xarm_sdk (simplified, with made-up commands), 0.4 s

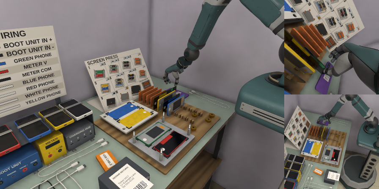R 607 -51 113, 4 -19 -98, 99 15 1, 37, tips 15 20 125, 24 77 126, 6 67 126. Base. Camera -70 735 563, 69 -56 -46, -63 -77 1
arm.set_servo_cartesian([607.4, -50.8, 113.2, 179.3, 11.1, 98.2])
arm.set_gripper_position(324)
arm.move_thumb(15.0, 20.5, 124.9)
arm.move_index(23.8, 77.2, 125.6)
arm.move_middle(6.2, 67.0, 125.6)
base.move(0.0, 0.0, 0.0)

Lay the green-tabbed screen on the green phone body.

arm.set_servo_cartesian([606.6, -51.6, 113.3, 179.2, 11.2, 98.3])
arm.set_gripper_position(222)
arm.move_thumb(15.2, 26.9, 124.8)
arm.move_index(23.8, 66.9, 125.6)
arm.move_middle(6.2, 67.0, 124.6)
base.move(-0.1, 0.0, 0.0)
